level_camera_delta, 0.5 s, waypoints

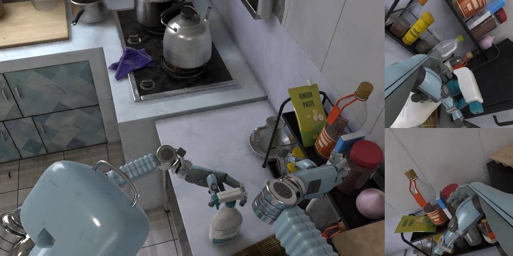R 308 730 569, -14 43 89, 98 16 7, 108, tips 16 23 126, 25 155 127, 7 155 127, -11 156 122, -28 156 103. L 130 1004 604, 25 6 -97, -92 -29 -26, 92, tips 17 -29 126, 26 -138 127, 7 -139 127, -9 -62 70, -21 -60 60. Camera 1236, 1 74 67, 100 -2 0

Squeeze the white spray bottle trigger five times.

R500500500 L495500498500500500492t500493500i500500500m500500500r499499502l501500502
